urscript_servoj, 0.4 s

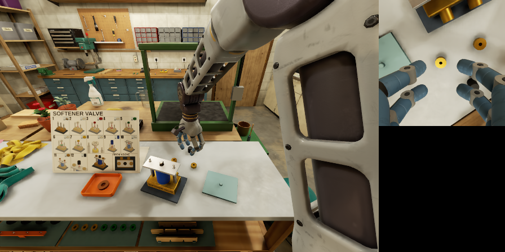R joints -21 23 108 0 49 -25, 747 187 144, 0 0 -100, 69 72 0, 38, tips 18 -27 146, 18 27 146, -18 28 146, -18 -28 146. Torso joints 439. Camera 288 190 551, 84 0 -54, 0 -100 0
servoj([-0.3708, 0.4062, 1.8825, 0.0051, 0.8508, -0.4427])
rq_move(177)
set_thumb([0.018, -0.027, 0.146])
set_index([0.018, 0.027, 0.146])
set_middle([-0.018, 0.028, 0.146])
set_ring([-0.018, -0.028, 0.146])
set_torso([0.439])

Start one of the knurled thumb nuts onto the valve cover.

servoj([-0.3237, 0.5429, 1.9242, 0.0030, 0.6644, -1.1313])
rq_move(192)
set_thumb([0.018, -0.025, 0.146])
set_index([0.018, 0.023, 0.146])
set_middle([-0.018, 0.024, 0.146])
set_ring([-0.018, -0.024, 0.146])
